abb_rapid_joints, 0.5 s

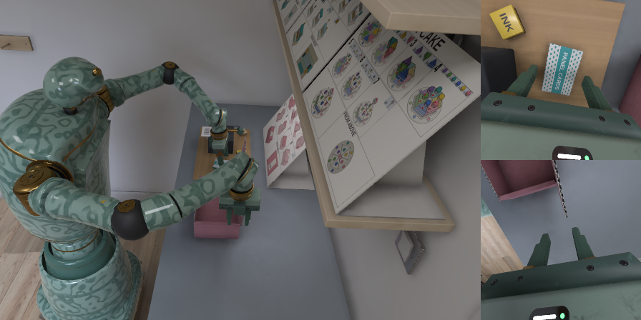R joints 115 31 -92 67 140 -117 -13, 627 -219 193, 1 6 -100, 100 -2 1, 40. L joints 112 46 -112 97 109 -77 65, 575 252 38, 17 -3 -99, -14 -99 0, 80. Torso joints 225. Base. Camera 584 -935 993, 4 78 -62, 100 0 6
T_ROB_R: MoveAbsJ [115.2,31.1,-92.5,67.2,139.7,-116.6,-13.4], vmax, fine, tool0;
T_ROB_R: g_MoveTo 39.7;
T_ROB_L: MoveAbsJ [111.5,45.9,-112.5,96.8,109.0,-77.5,65.1], vmax, fine, tool0;
T_ROB_L: g_MoveTo 79.8;
Set_torso [224.8];
Set_base [0.0,0.0,0.0];

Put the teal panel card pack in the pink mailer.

T_ROB_R: MoveAbsJ [115.2,31.1,-92.5,67.1,139.7,-116.6,-13.4], vmax, fine, tool0;
T_ROB_L: MoveAbsJ [109.3,45.4,-112.4,95.6,106.7,-75.4,64.5], vmax, fine, tool0;
